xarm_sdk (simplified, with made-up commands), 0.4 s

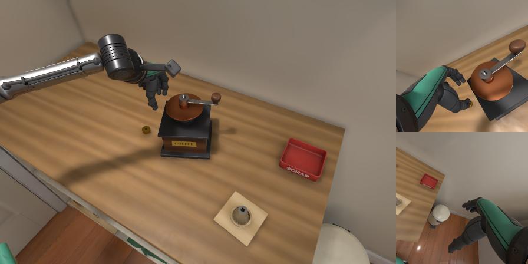R 441 -170 1131, 0 0 -100, 100 0 0, 96, tips 15 -12 123, 21 106 124, 4 106 125, -13 107 122, -28 104 102. L 528 430 986, 0 0 -100, -84 -54 0, 44, tips 15 -18 124, 24 -76 125, 6 -76 125, -10 -41 65, -22 -39 59. Base. Camera 270 3 1429, 43 46 -78, 70 -71 -3
right.set_servo_cartesian([440.9, -170.1, 1130.7, 179.9, 0.0, 90.0])
right.set_gripper_position(850)
right.move_thumb(14.9, -12.0, 123.1)
right.move_index(21.1, 105.6, 124.2)
right.move_middle(4.0, 106.3, 125.3)
right.move_ring(-12.5, 106.7, 121.6)
right.move_little(-28.1, 104.4, 102.2)
left.set_servo_cartesian([528.2, 429.6, 985.5, -179.9, 0.1, -57.2])
left.set_gripper_position(387)
left.move_thumb(14.8, -17.6, 124.3)
left.move_index(23.7, -76.2, 125.2)
left.move_middle(6.2, -76.4, 125.2)
left.move_ring(-9.8, -41.1, 64.7)
left.move_little(-21.6, -39.0, 58.7)
base.move(0.0, 0.0, 0.0)

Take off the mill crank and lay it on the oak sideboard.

right.set_servo_cartesian([441.0, -170.3, 1130.7, 179.9, -0.1, 90.0])
left.set_servo_cartesian([561.5, 374.4, 1030.7, -179.9, 0.0, -50.9])
left.set_gripper_position(386)
left.move_thumb(15.3, -17.0, 123.9)
left.move_index(23.7, -76.6, 125.2)
left.move_middle(6.6, -76.1, 125.2)
left.move_ring(-9.8, -40.2, 65.3)
left.move_little(-21.6, -39.2, 60.1)
base.move(0.1, 0.1, 0.0)
